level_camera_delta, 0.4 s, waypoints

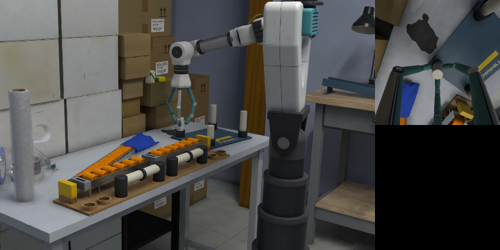R -17 488 2039, 1 100 -1, 81 -1 -59, 34, tips 0 -24 199, 20 12 199, -20 12 199. Base. Camera 1307, 1 24 97, 100 -2 0

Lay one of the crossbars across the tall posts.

R500475495500500500503t500499501i502501500m499501500 B500500501
